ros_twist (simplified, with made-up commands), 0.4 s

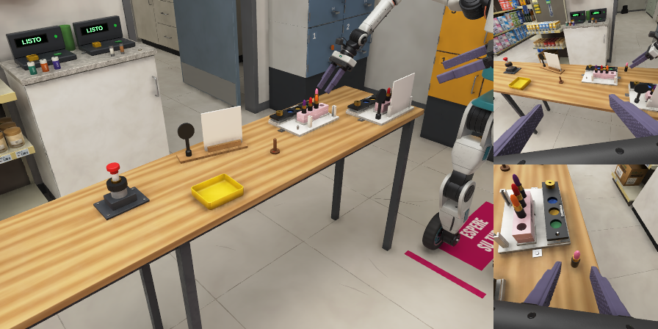R 383 -669 869, 58 -19 -79, -31 -95 0, 56. L 574 -57 1130, 32 -80 -50, -93 -37 0, 128. Base. Camera 1759 490 1531, -53 -68 -51, -77 64 -4

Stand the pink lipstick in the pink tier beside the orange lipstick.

right_twist: {linear: {x: 0.026, y: -0.005, z: -0.018}, angular: {x: 0.00, y: 0.00, z: 0.00}}
right_gripper: {position: 0.056}
left_twist: {linear: {x: 0.000, y: 0.000, z: 0.000}, angular: {x: 0.00, y: 0.00, z: 0.00}}
left_gripper: {position: 0.128}
cmd_vel: {linear: {x: 0.000, y: 0.000}, angular: {z: 0.000}}
